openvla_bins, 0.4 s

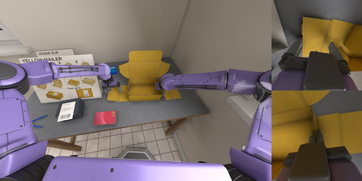R 176 -15 705, -3 15 99, 100 -5 4, 7. L -162 9 687, 13 61 78, 99 -12 -7, 92. Base. Camera 566, 0 -62 -78

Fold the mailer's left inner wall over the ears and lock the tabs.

128 128 128 128 128 128 17 142 105 101 128 132 124 249 128 128 128
